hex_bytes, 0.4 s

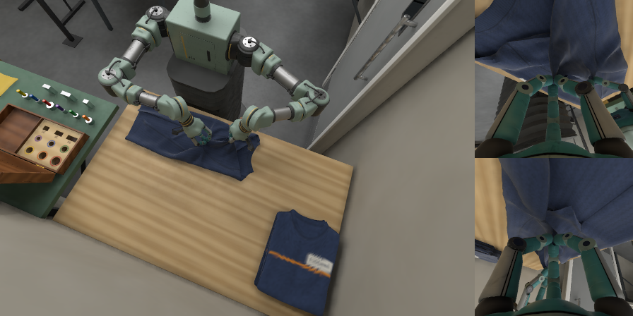R -113 945 414, 39 91 -16, 36 1 93, 2, tips 0 -11 145, 7 4 144, -8 4 144. L 15 917 419, -32 94 11, -50 -7 -86, 1, tips 0 8 148, 7 -5 148, -7 -6 148. Base. Camera 1822, 4 94 33, 100 -4 0

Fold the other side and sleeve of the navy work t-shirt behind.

83485886F7F681480EFFF80080080080080080080080080082E7618AD800800800F4D800800800800800800800800800800800800
